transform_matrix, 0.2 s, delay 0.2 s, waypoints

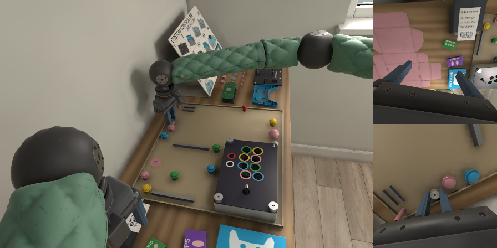R 1028 -120 821, 0 0 -100, 3 100 0, 22. L 742 394 1043, 0 0 -100, 0 -100 0, 110. Base. Camera 514 461 1447, 46 -61 -65, -84 -52 -11
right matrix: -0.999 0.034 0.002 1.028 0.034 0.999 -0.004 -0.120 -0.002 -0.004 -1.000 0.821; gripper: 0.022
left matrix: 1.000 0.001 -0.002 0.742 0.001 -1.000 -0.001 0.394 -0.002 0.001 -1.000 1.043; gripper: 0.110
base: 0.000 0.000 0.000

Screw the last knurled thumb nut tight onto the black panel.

right matrix: -0.999 0.034 0.003 1.006 0.034 0.999 -0.003 -0.122 -0.003 -0.003 -1.000 0.851; gripper: 0.000
left matrix: 1.000 0.000 -0.001 0.742 0.000 -1.000 0.000 0.394 -0.001 0.000 -1.000 1.043
